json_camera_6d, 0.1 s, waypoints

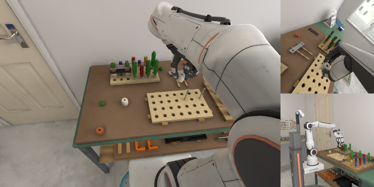R 196 -87 628, -2 65 76, 98 -12 13, 25, tips 21 44 176, 34 91 178, 9 90 177, -14 60 79, -31 59 72. Base. Camera 629, 0 -65 -76
{"arm": {"position": [0.196, -0.087, 0.628], "rotation": [-0.174, -0.750, 0.639, 0.985, -0.120, 0.127], "gripper": 0.025, "thumb": [0.021, 0.044, 0.176], "index": [0.034, 0.091, 0.178], "middle": [0.009, 0.090, 0.177], "ring": [-0.014, 0.060, 0.079], "little": [-0.031, 0.059, 0.072]}, "base": [0.000, 0.000, 0.000]}

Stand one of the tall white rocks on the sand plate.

{"arm": {"position": [0.236, -0.066, 0.637], "rotation": [-0.163, -0.747, 0.644, 0.987, -0.122, 0.108], "gripper": 0.011, "thumb": [0.023, 0.061, 0.171], "index": [0.032, 0.081, 0.175], "middle": [0.009, 0.082, 0.175], "ring": [-0.014, 0.060, 0.079], "little": [-0.031, 0.059, 0.072]}, "base": [0.000, 0.001, -0.001]}
